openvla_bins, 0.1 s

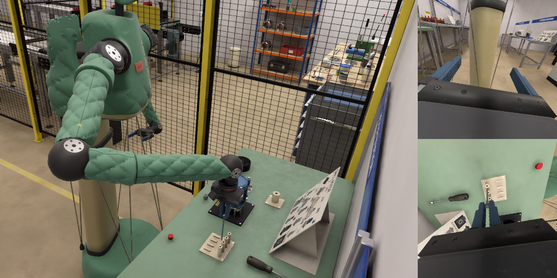R 58 279 1209, -7 88 47, -89 -27 37, 9. L -478 -7 2137, -51 34 -79, -86 -20 47, 110. Base. Camera 1036, 7 -88 -47

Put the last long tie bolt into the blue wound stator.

131 114 136 130 106 116 0 128 128 128 128 128 128 255 128 128 128
